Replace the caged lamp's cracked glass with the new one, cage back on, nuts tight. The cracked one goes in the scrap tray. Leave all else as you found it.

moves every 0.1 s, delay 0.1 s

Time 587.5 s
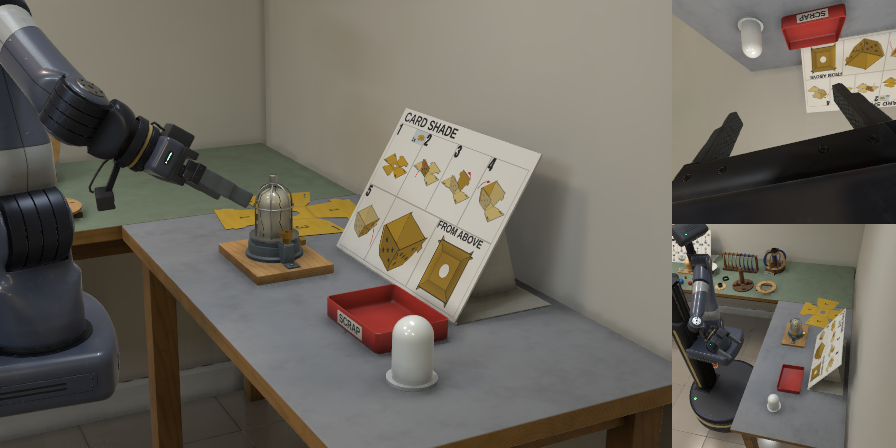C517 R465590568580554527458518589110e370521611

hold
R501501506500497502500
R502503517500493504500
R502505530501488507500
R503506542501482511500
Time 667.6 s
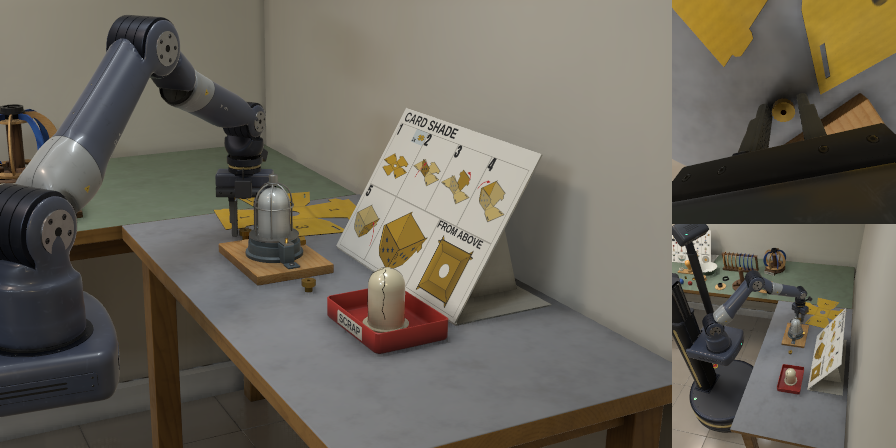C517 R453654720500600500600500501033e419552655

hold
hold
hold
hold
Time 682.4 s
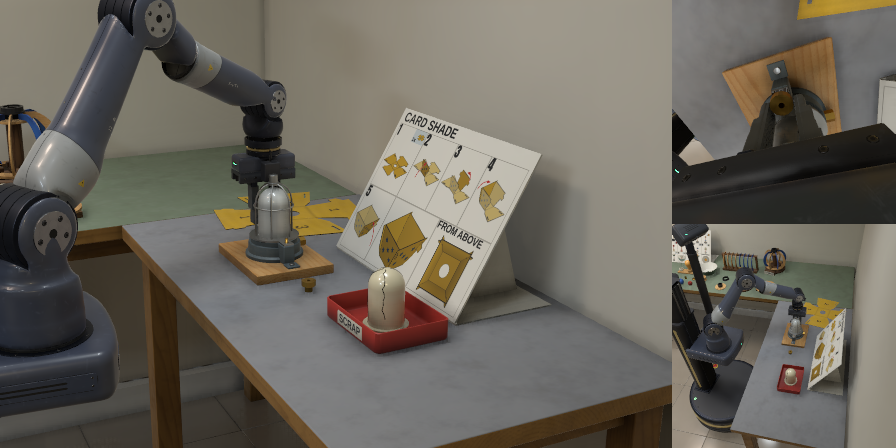C517 R463639699499600500589501546026e421539639

R494499511
R493499502500499499500
R499499496500493500500
R504499492501487500500
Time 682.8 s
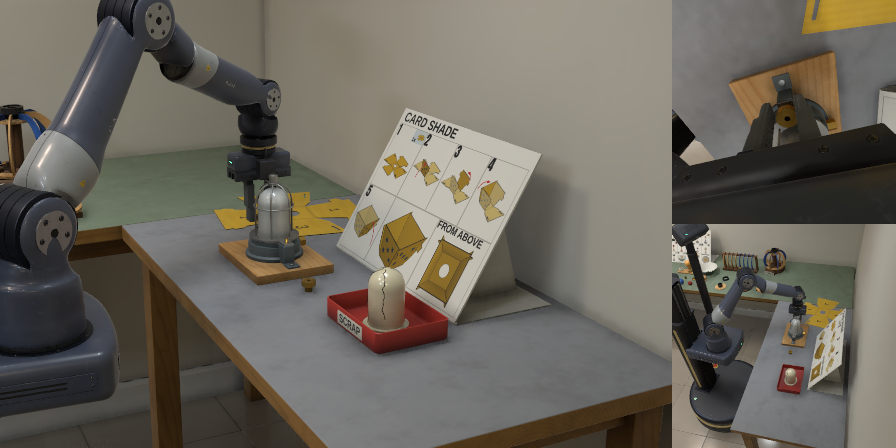C517 R462639701500600500587500550025e420539640

R504499493501490500489
hold
hold
hold
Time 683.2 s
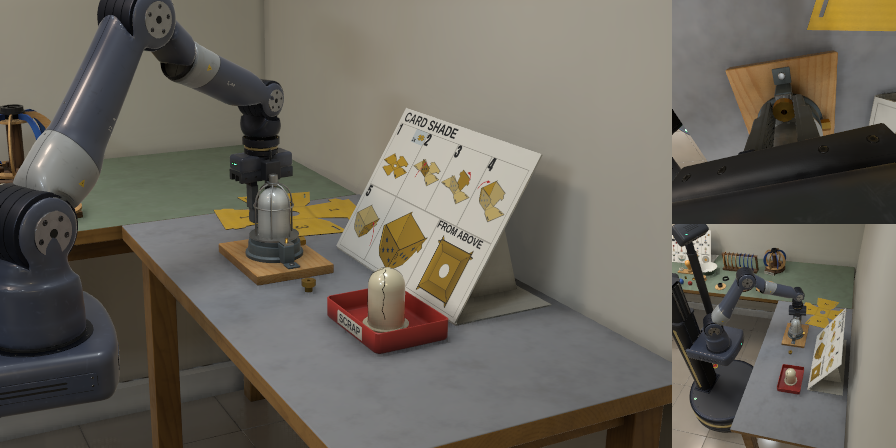C517 R463639699500600500582500557024e420539639

R500499500500505500500
R500499500500516500500
R500499499500522500500
R500499499500522500500
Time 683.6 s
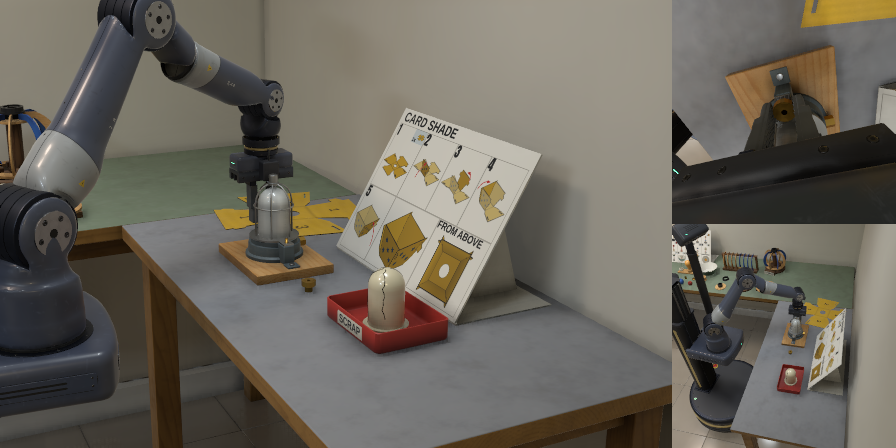C517 R463639700500600500591500541024e420539639

R500499499500520500500
R500499499500516500500
R500499499500511500500
hold
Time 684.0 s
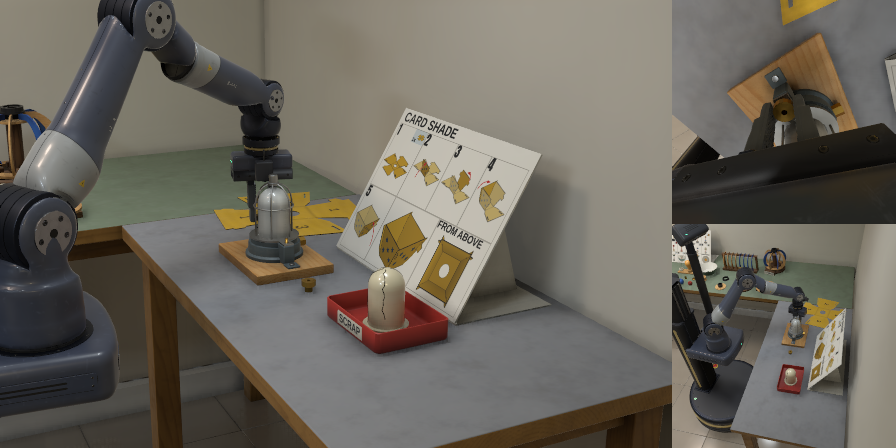C517 R463639700500600500598500520024e420539639

hold
R500499499500502500510
R500499499500502500507
hold
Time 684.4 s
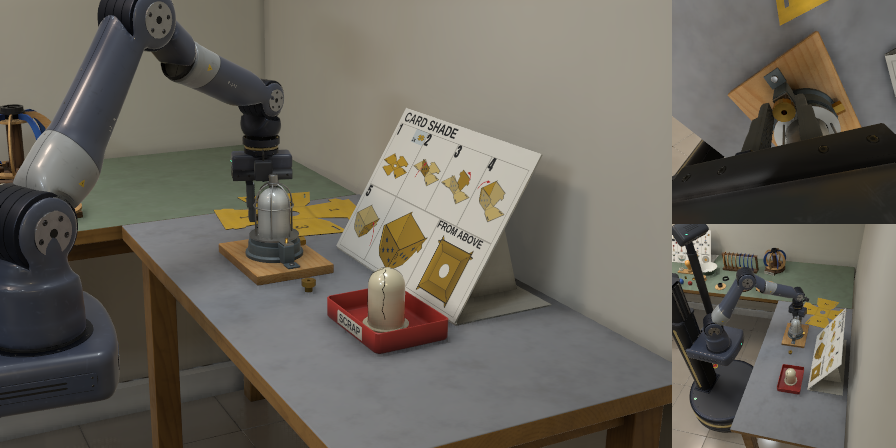C517 R463639700500600500598500518031e420539640

hold
R499498499500500500503
R499489499
R500478499
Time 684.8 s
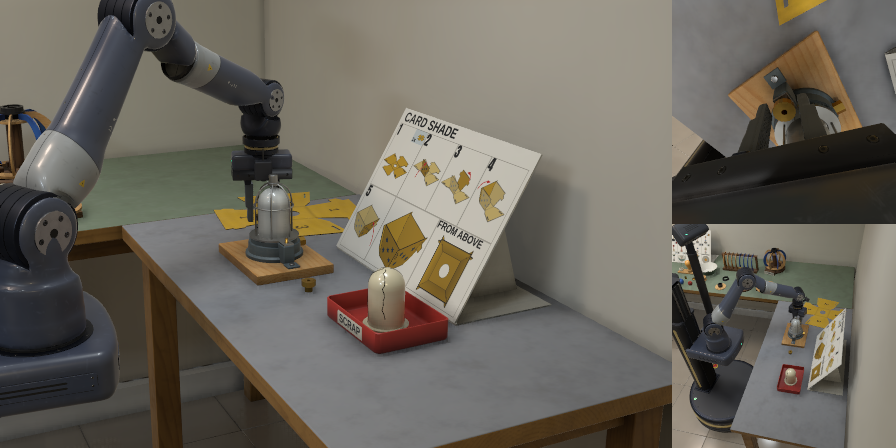C517 R463638700500600500598500517034e420538639

R500466498
R501457497500502500500
R502449495500504500500
R503448491500507500500
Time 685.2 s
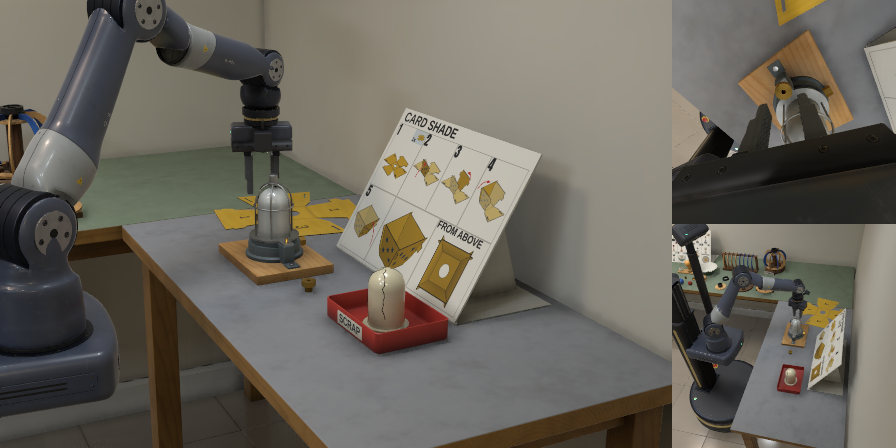C517 R463620699500600500599500514034e417534634

R506453485500513500500
R509461480500518500506
R512477475500523500500
R514492470500528500500
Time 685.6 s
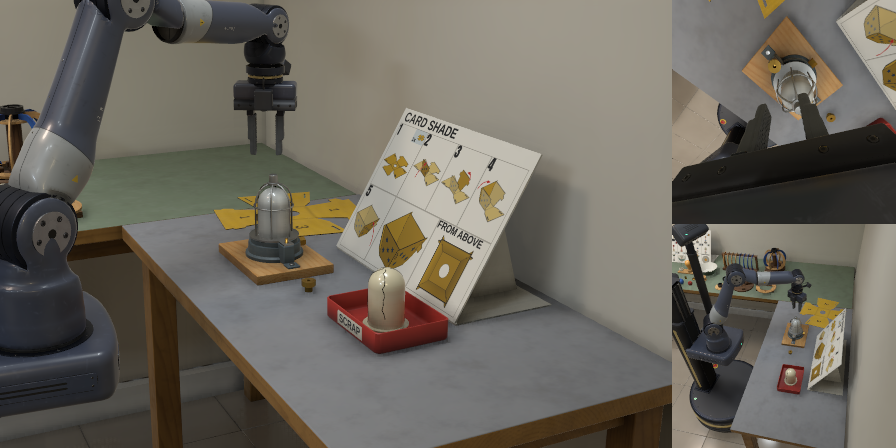C517 R467603691500600501599500488040e414529626

R514504468499529500500
R514511469499529500500
R514516470500530500500
R514518470500529500500
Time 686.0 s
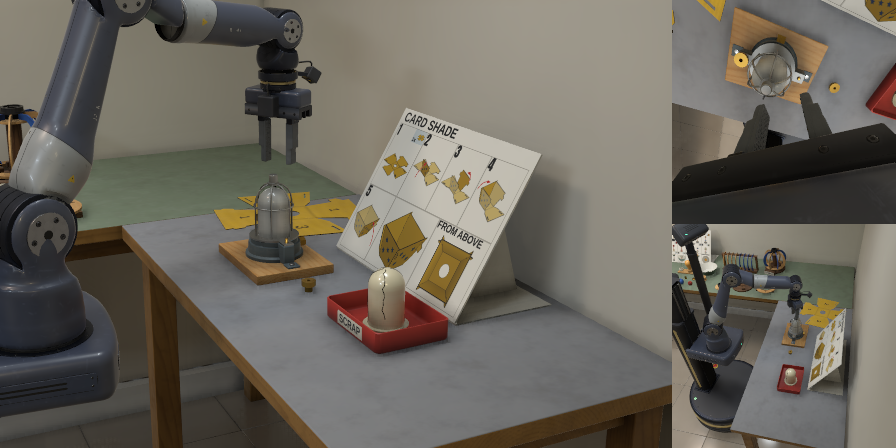C517 R474608677500600500584500445040e416527620

R514521469500529500500
R514525469500529500500
R513528470500529500500
R513531470499529500500
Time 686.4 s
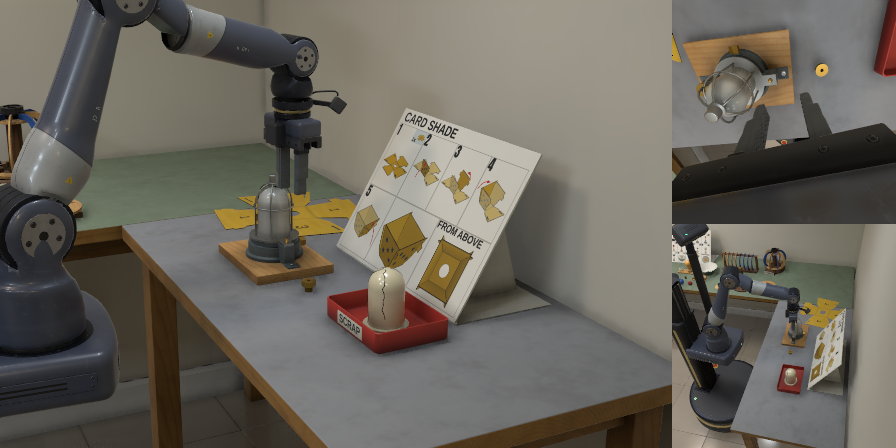C517 R480619664499600501551501414040e419527617

R513535470499529499500
R513539472500527499500
R510541477500523500500
R507540482500517500500
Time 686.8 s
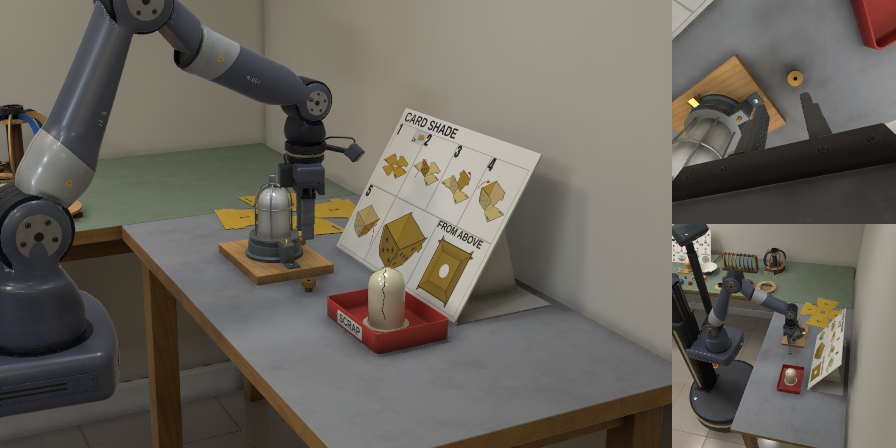C517 R486636653499600500513500401040e427531616

R504533489500510499500
R502523496
R500511499
R499502499500500500500
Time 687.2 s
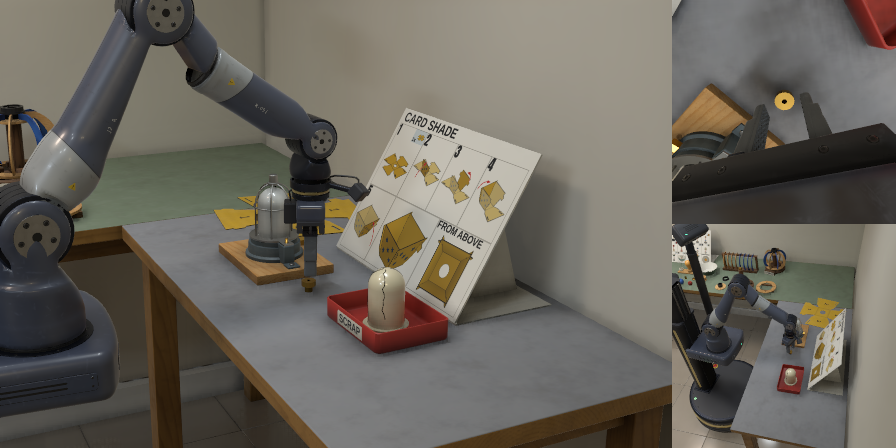C517 R487647650500600500504500400040e432534618

hold
hold
R500507500500500500493
R500514500
R499516500
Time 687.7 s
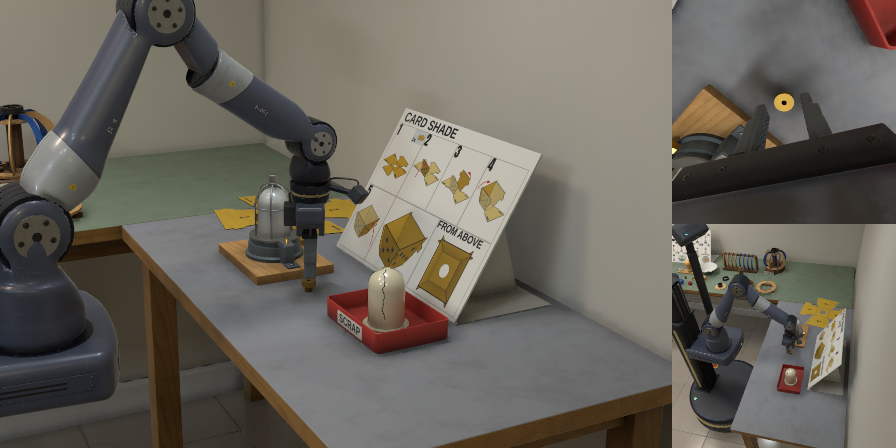C517 R487649650500600500503500400034e433535619

R499514499
R499508499
R499503499
hold
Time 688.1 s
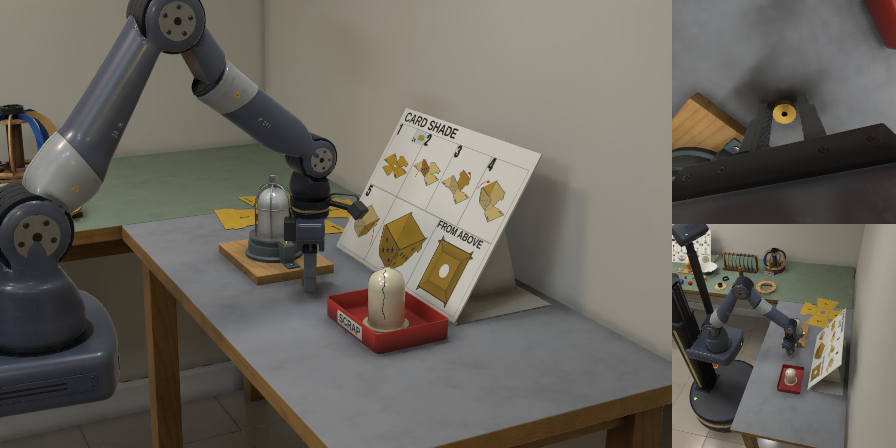C517 R487654650500600500504500400033e435537620

R499499500500500500487
hold
R500499499
hold
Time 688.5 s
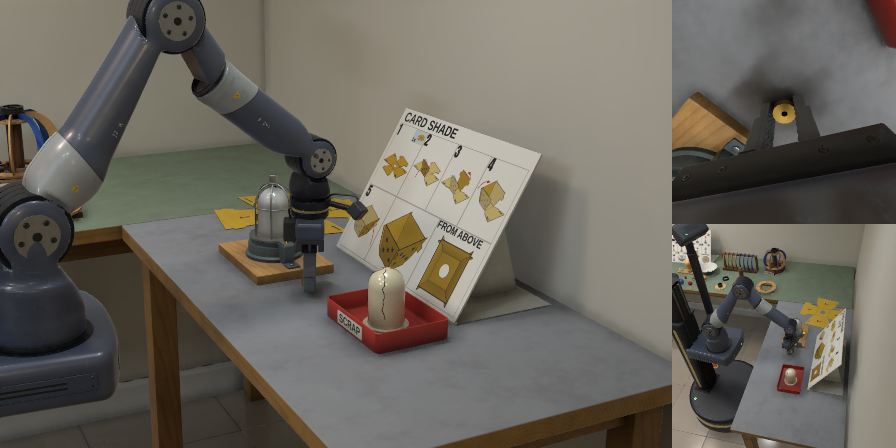C517 R487654650500600500504500400024e435537620

hold
R500499499500500500494
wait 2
R499490500
R499480501500502500500
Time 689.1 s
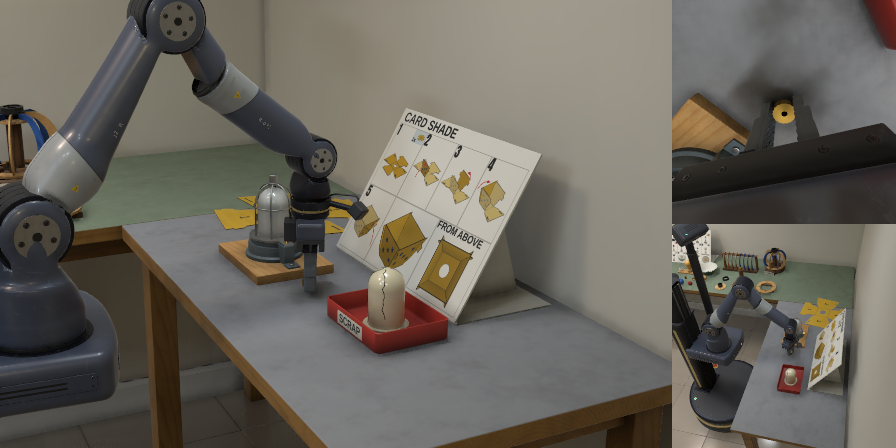C517 R487654650500600500504500400024e434536619

R497473504500509500500
R496472507500515500500
R494476510500521500500
R493483512500526500500
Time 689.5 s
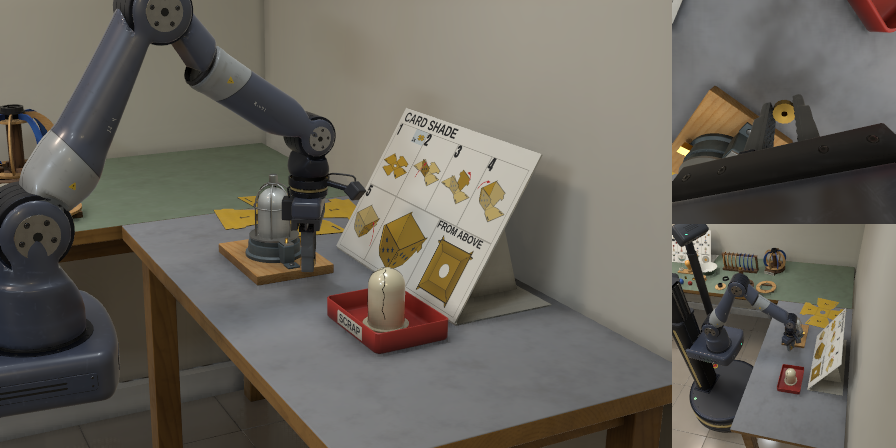C517 R486643653500600500487500401024e428532618

R493488513500527500500
R493491514500527500500
R493494514500528500500
R493495513500527500500
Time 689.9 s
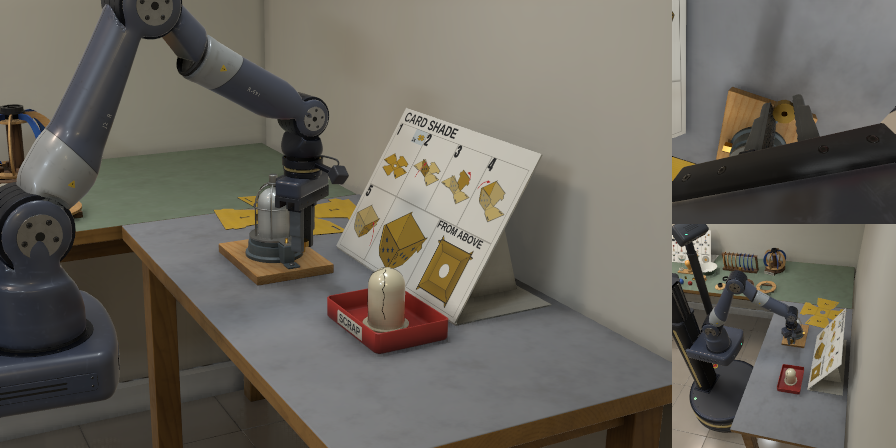C517 R483638659500600500448500415024e426531619

R493494512500527500500
R494494512500527500500
R493495513500527500500
R493495513500527500500
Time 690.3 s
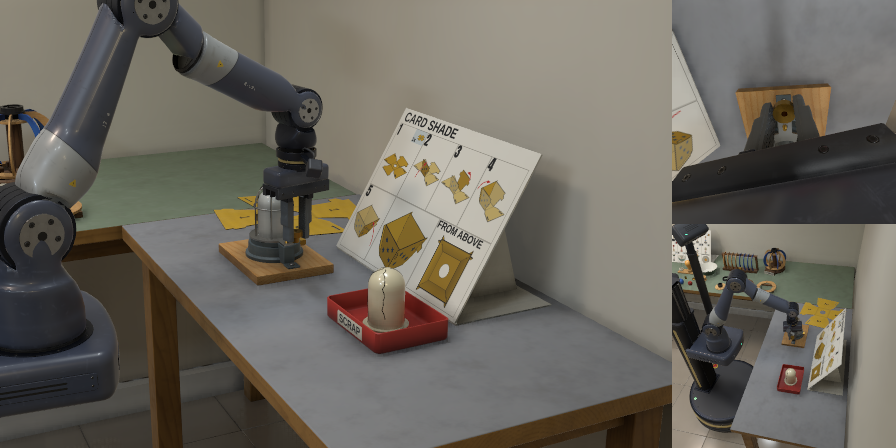C517 R480636665500600500418500443024e424531621

R493494513500527500500
R493495512500526500500
R494497510500523499500
R496500508500519499500
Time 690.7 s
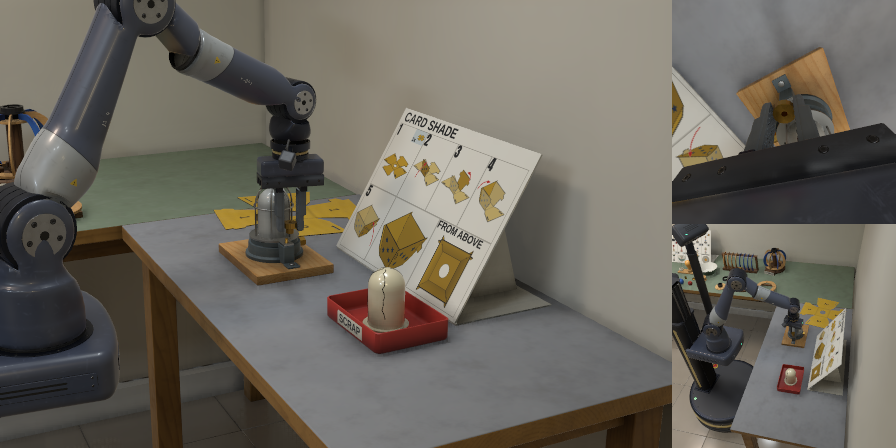C517 R477634671500600500402500480024e423531623

R497506505500512500500
R498511502500506500500
R499508500
hold
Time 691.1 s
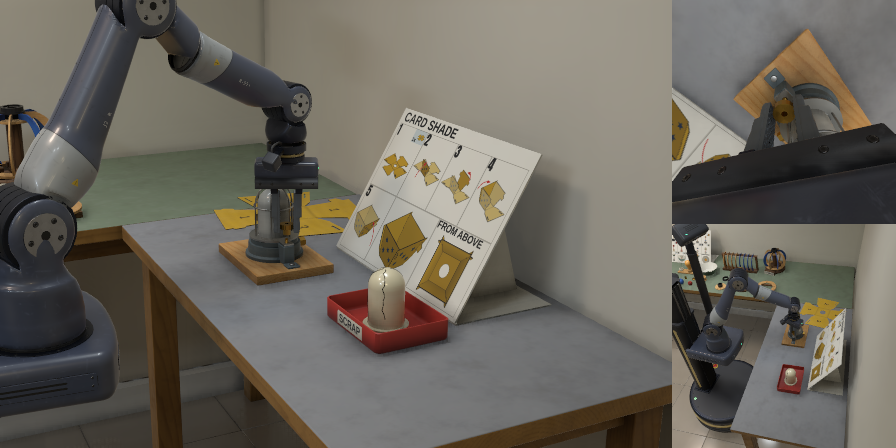C517 R476637673500600500400500496024e423533625

hold
R500501499
R499503499
R499504499
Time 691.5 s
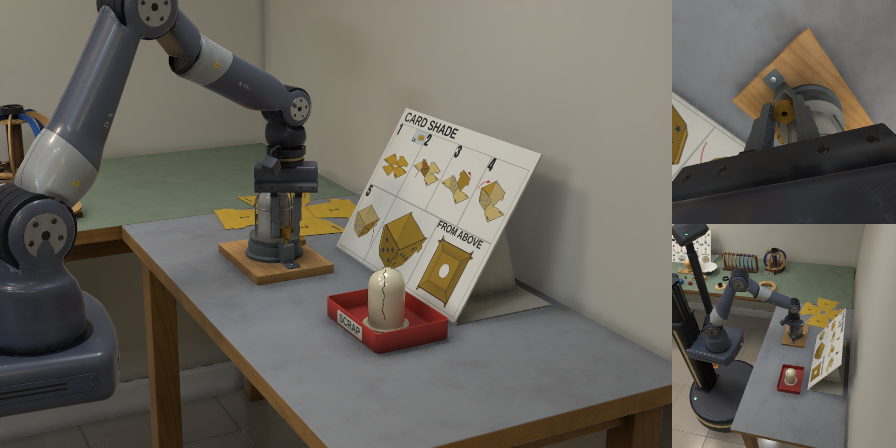C517 R476638673500600500400500496024e424533625

R499504499
hold
hold
R500499499
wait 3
R500499499500500500510
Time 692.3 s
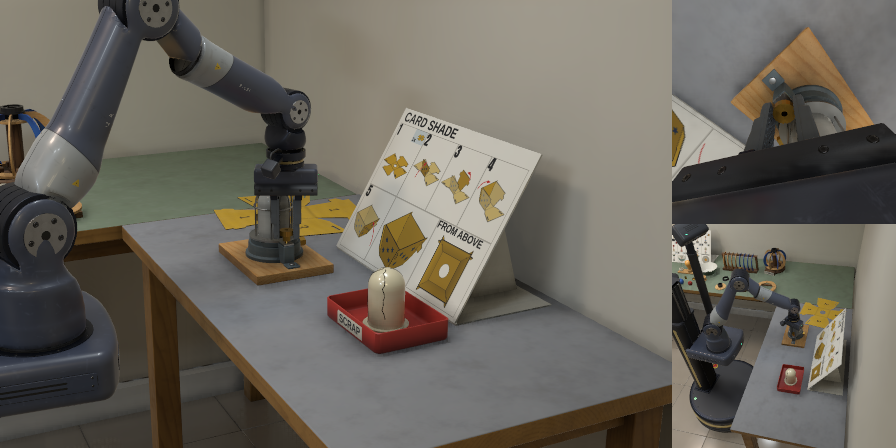C517 R476639673500600500400500496024e424533626

R500499499500500500503
R499500499500496500500
R499501499500485501500
R499501499500475501500
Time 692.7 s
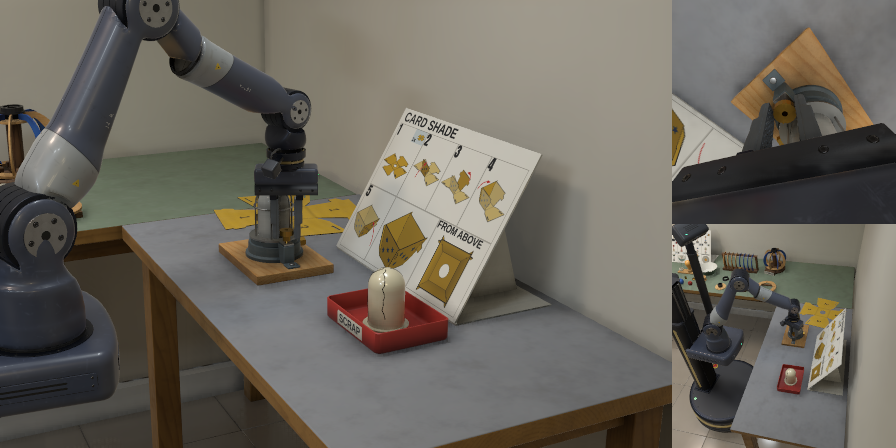C517 R476639673500600500400500491027e424533626

R500500499501471500500
R500499501501476500500
R500498505500487500500
R498499507
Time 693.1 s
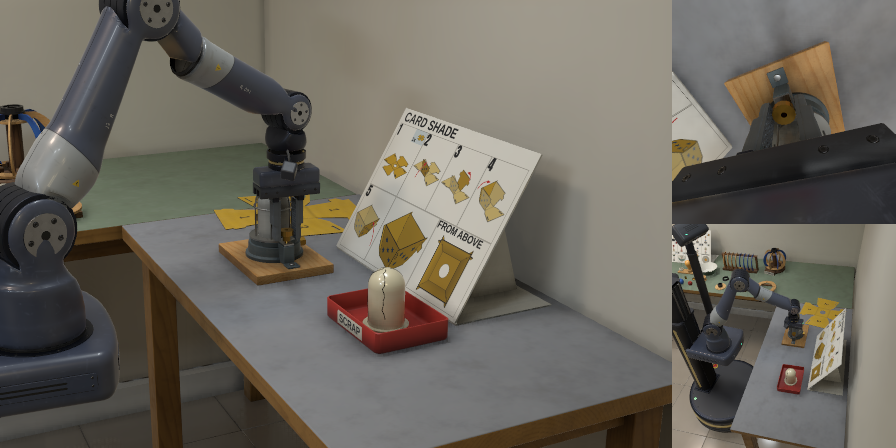C517 R476639673500600500410500455027e424534627

R495499502
R495499495
R500499486
R504500482
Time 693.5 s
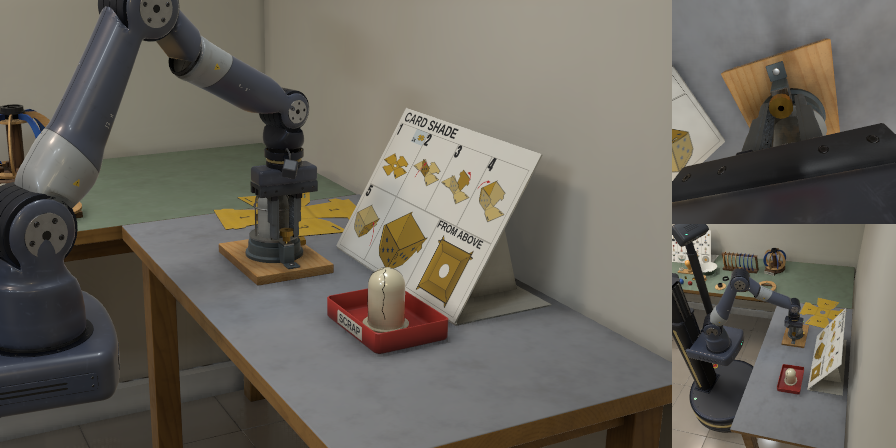C517 R475639674500600501411501454028e424533626

R505500489
R503500500
R499500511
R494499514
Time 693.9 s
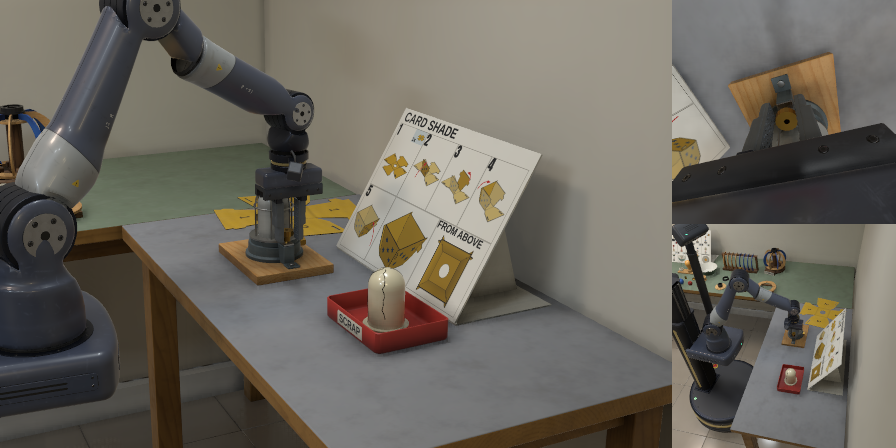C517 R477639672500600500411500454027e425534626

R492499508
R494499497
R500499486
R504499482
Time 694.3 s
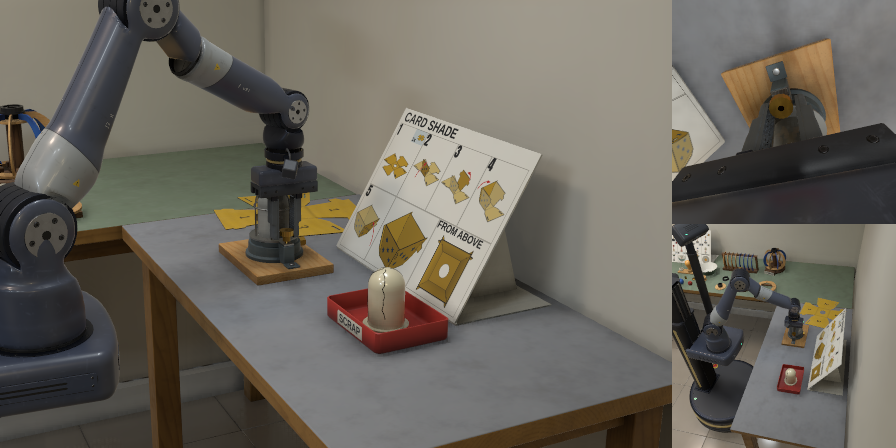C517 R475639674500600500411501454028e424533626

R505500488
R503500500
R498499512
R493499514
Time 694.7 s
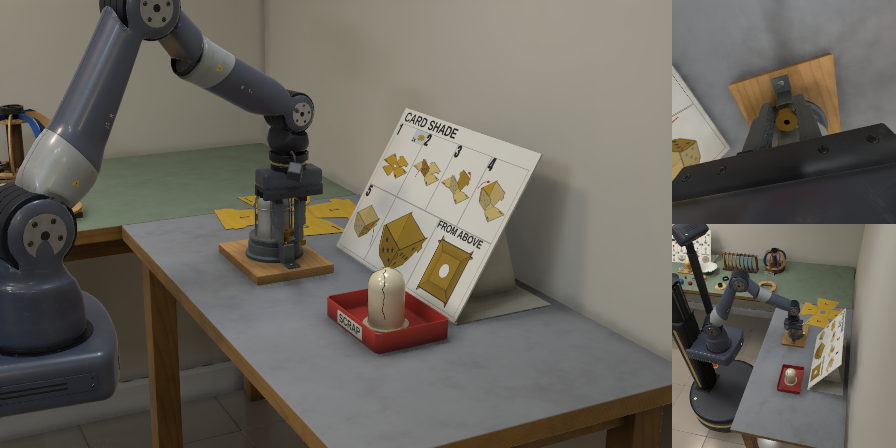C517 R477639672500600500411500454027e425534626

R492499508
R494500496
R500499485
R504499482
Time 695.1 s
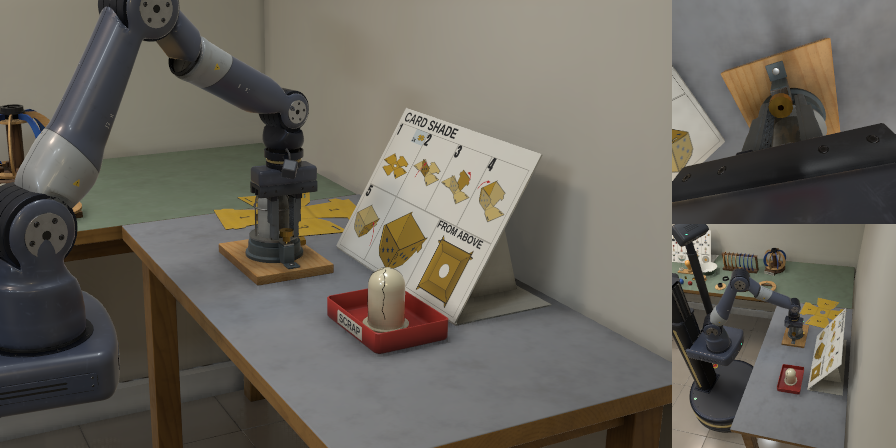C517 R475639674501600500411501454028e424533626

R505500488
R503500500
R499500511
R494500514
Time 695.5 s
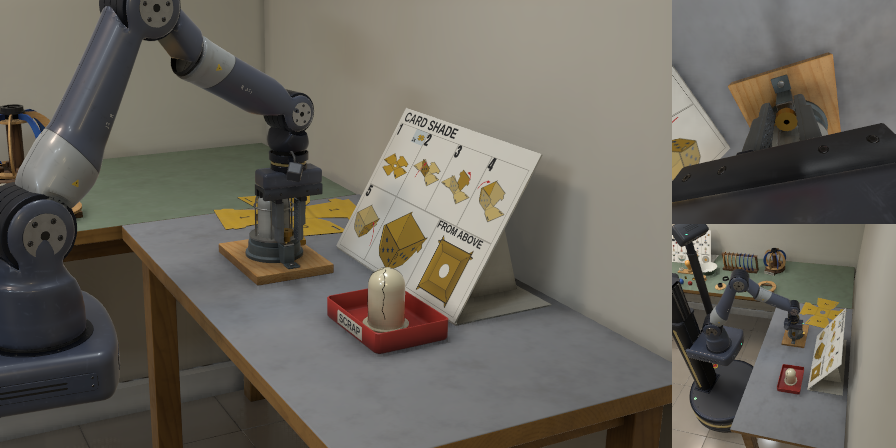C517 R477639672500600500411500454027e425534626

R492499508
R494499496
R500499486
R504499482
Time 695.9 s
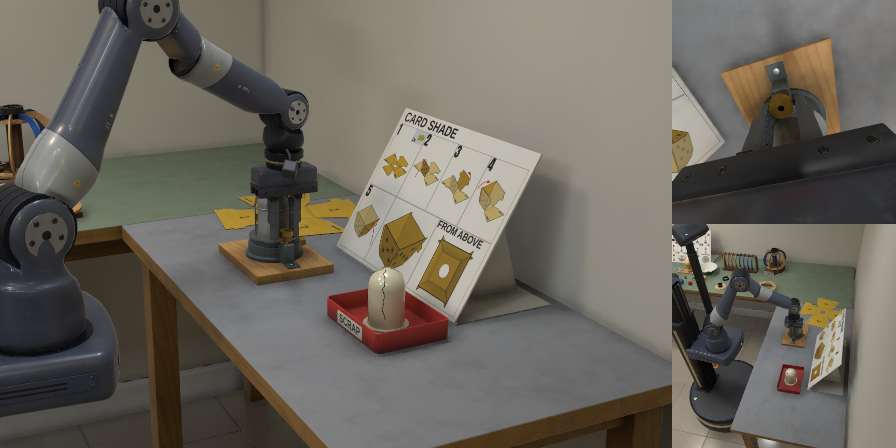C517 R475640674500600500411501454028e424533626

R505499488
R503500500
R499500511
R494500514
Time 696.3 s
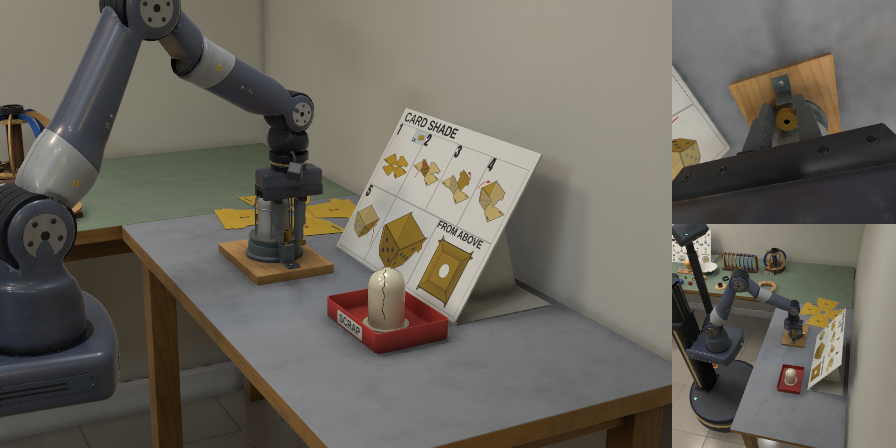C517 R477640672500600500411500454027e425534626

R492499508
R494499497
R500499486
R504500482
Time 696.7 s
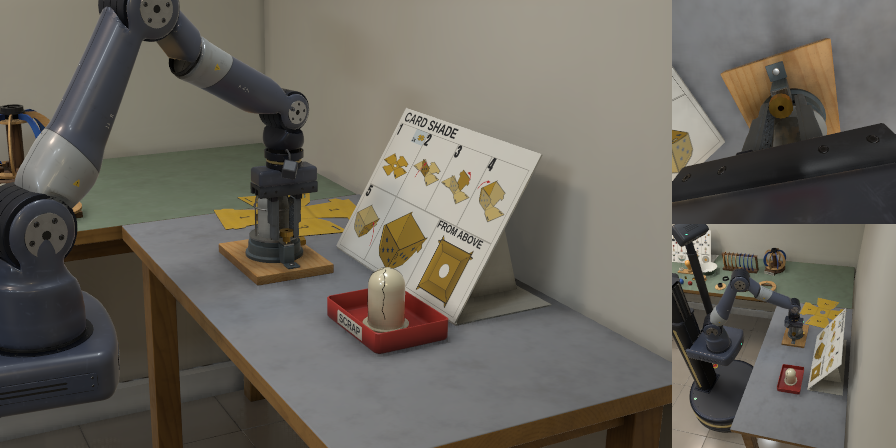C517 R475639674500600500411501454028e424533626

R506500488
R503500500
R498499512
R493499514
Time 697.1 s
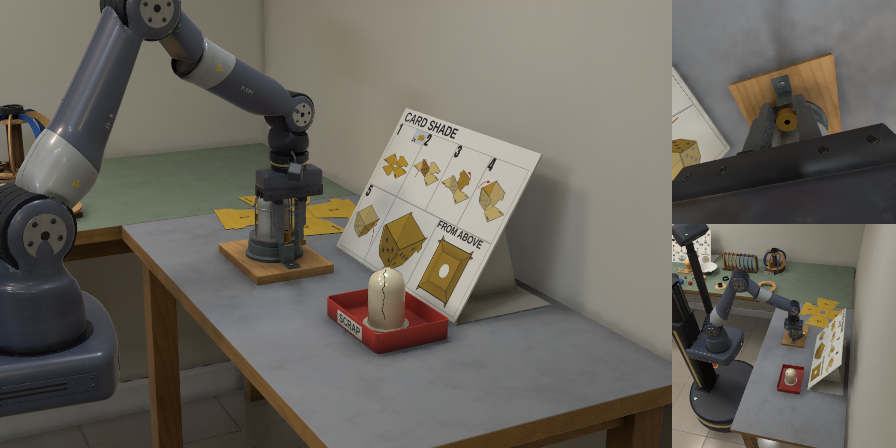C517 R477640672500600500411500454027e425534626

R492499508
R494499496
R500499486
R504499482
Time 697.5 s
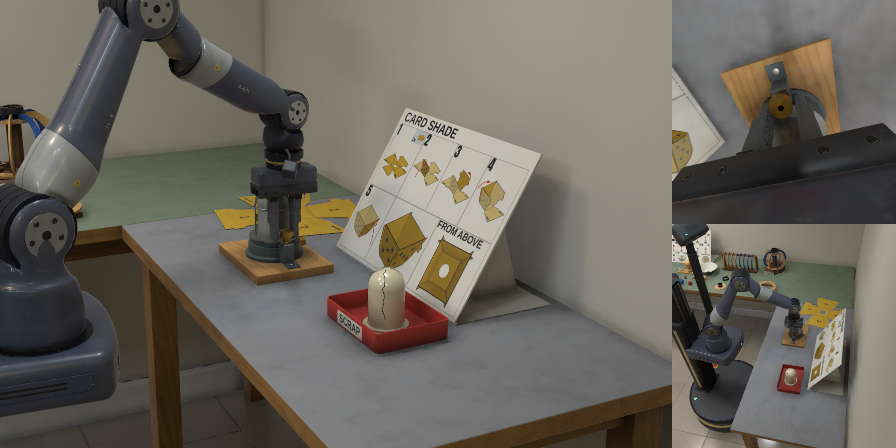C517 R475640674500600500411501454028e424533626

R505500488
R503500500
R499500511
R494500514
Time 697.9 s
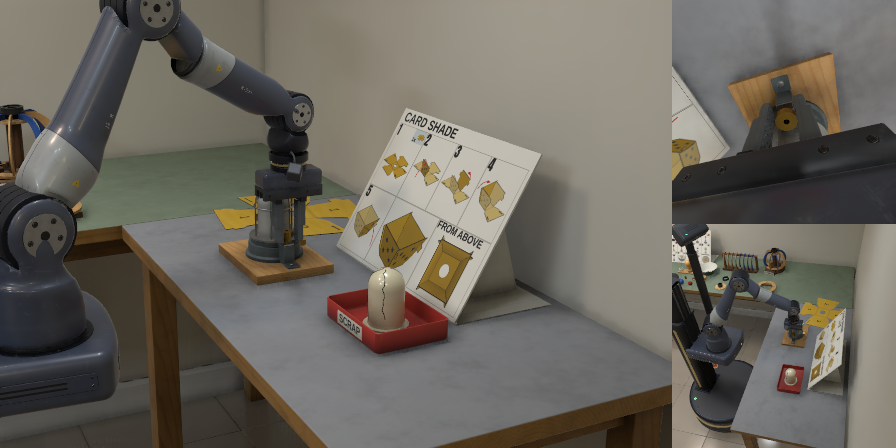C517 R477640672500600500411500454027e425534626

R492499508
R494499497
R500499486
R504499482
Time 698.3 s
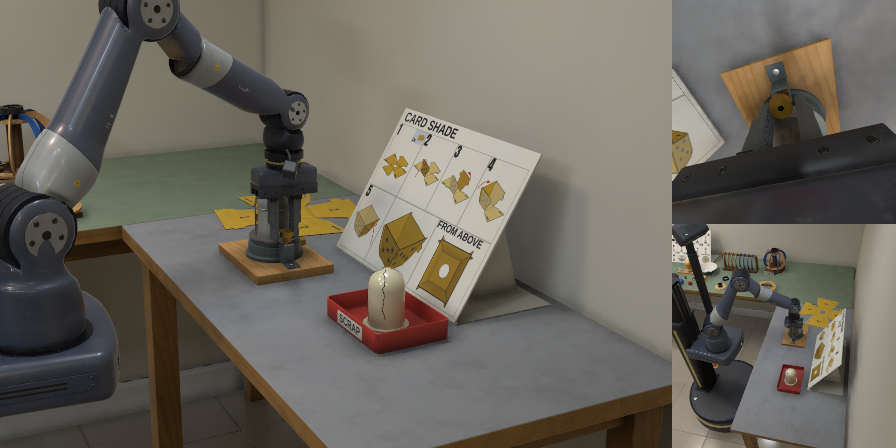C517 R475640674500600500411500454028e424533626

R505499488
R503499500
R499500511
R494500514
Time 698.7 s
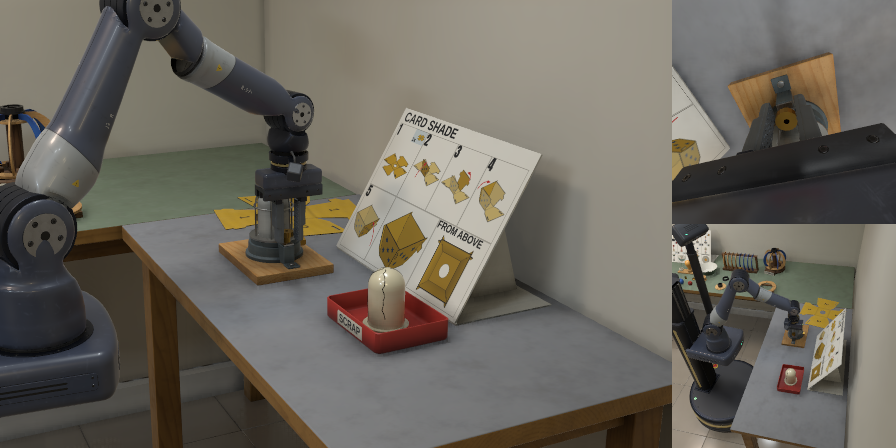C517 R477640672500600500411500454027e425534626

R492500508
R494499497
R500499486
R504499482
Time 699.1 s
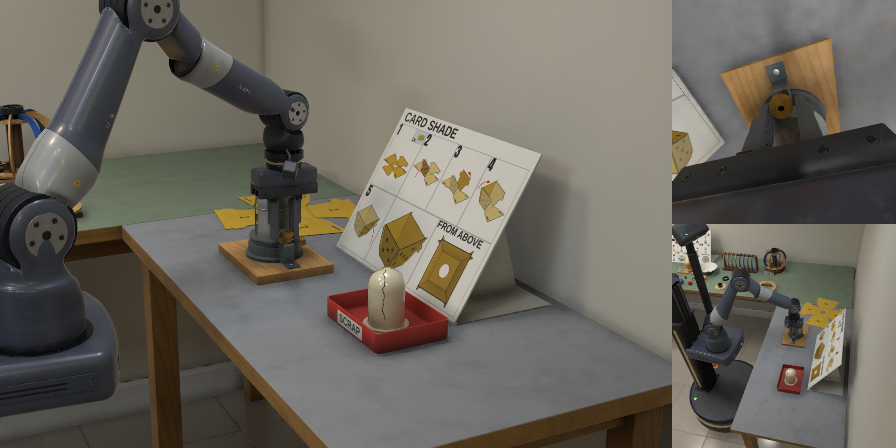C517 R475640674500600500411500454028e424533626

R505499488
R503499499
R498499511
R494500515
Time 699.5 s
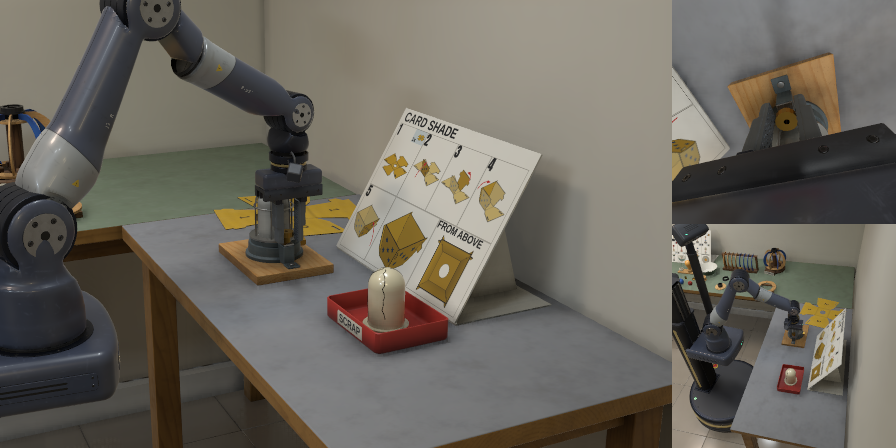C517 R477640672500600500411500454027e425534626

R496499510
R499499503
hold
hold
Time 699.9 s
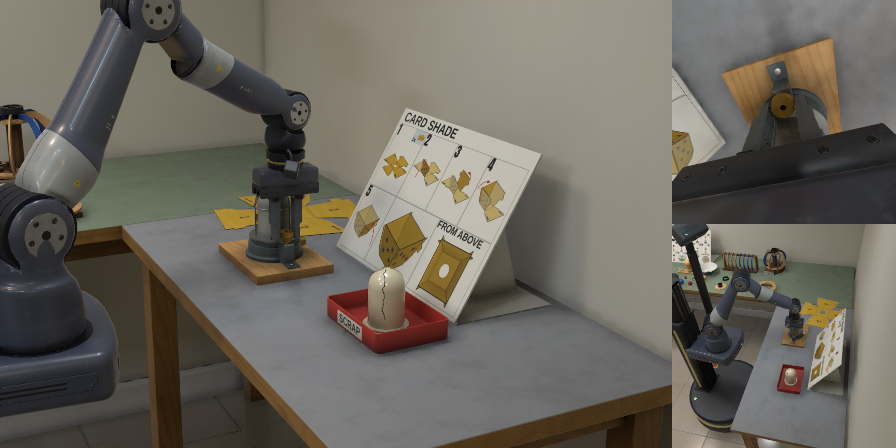C517 R475640675500600500411499454027e424534627

R497499498
R495499495
R499499488
R503499481
R505499486
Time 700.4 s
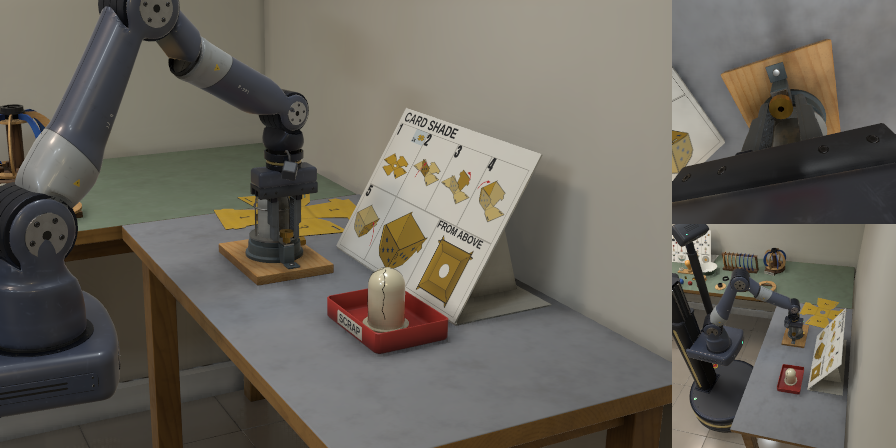C517 R476640673500600501411501454028e424533625

R505499496
R500500508
R495500515
R492499511
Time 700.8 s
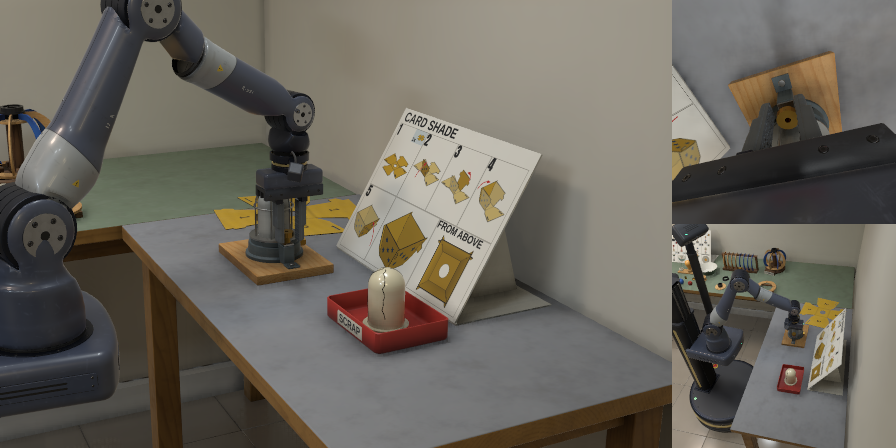C517 R476640673499600500411499454027e425534627

R493499500
R498500488
R503500481
R505500486
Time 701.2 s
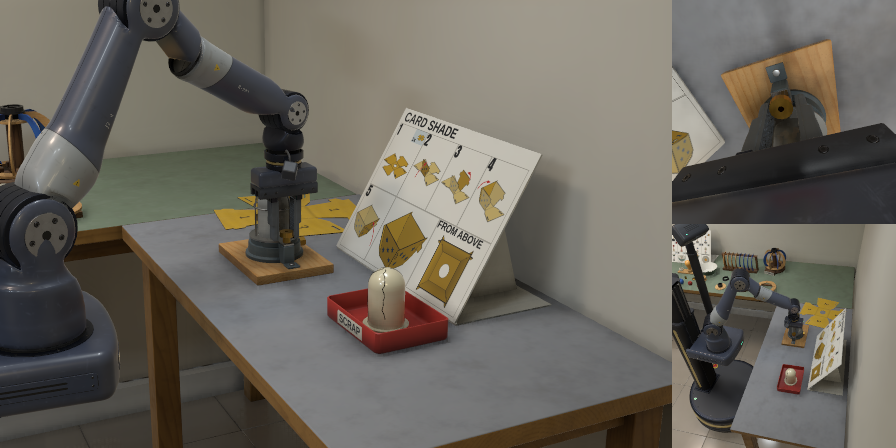C517 R476640673501600501411501454028e424533625

R504500496
R500500508
R495499515
R492499511
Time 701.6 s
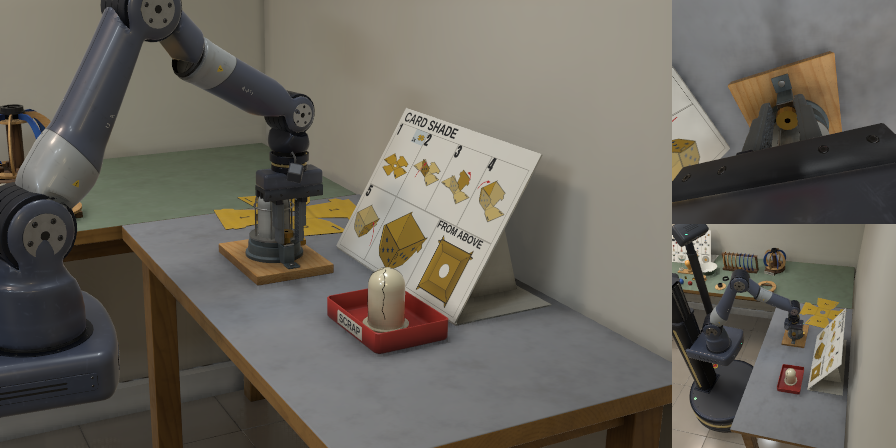C517 R476640673500600500411499454027e425534627

R493499500
R498499488
R503499482
R505499486
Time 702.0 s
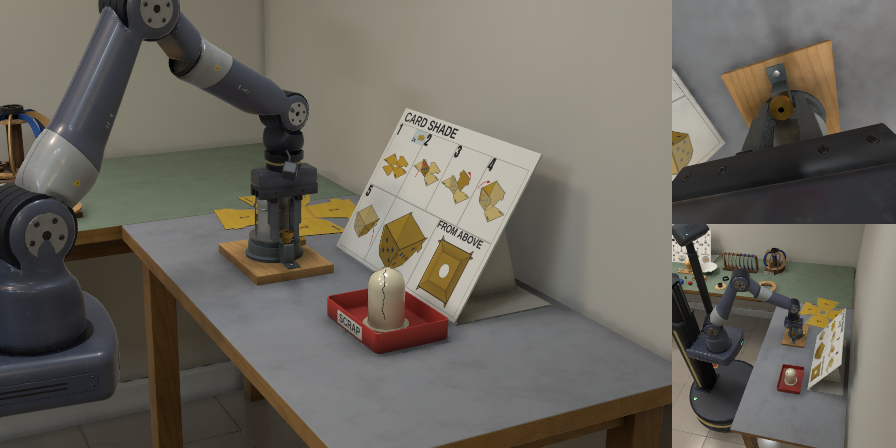C517 R476640673501600501411501454028e424533625

R504500496
R500500508
R495500515
R492499510
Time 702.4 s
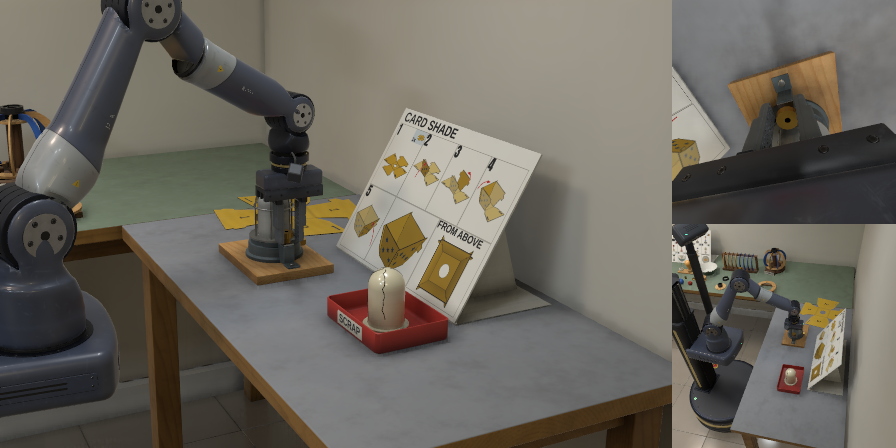C517 R476640673500600500411499454027e425534627

R493499501
R498499489
R503499482
R505499486
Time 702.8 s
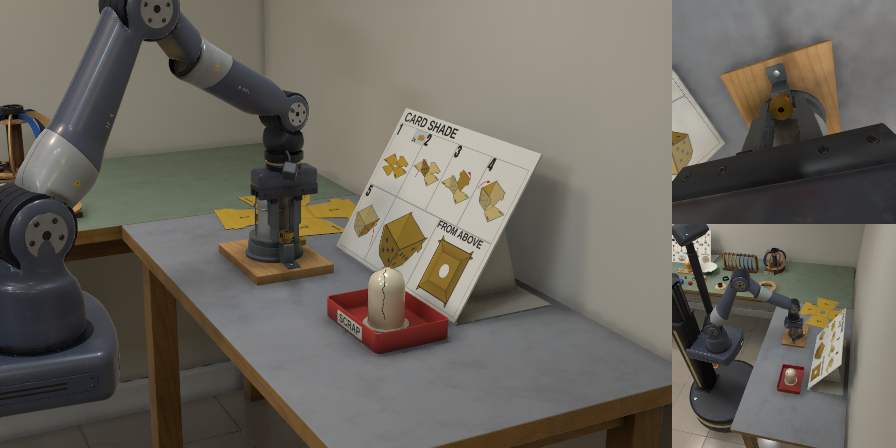C517 R476640673500600500411501454028e424533625

R504499496
R500499508
R495500515
R492499511
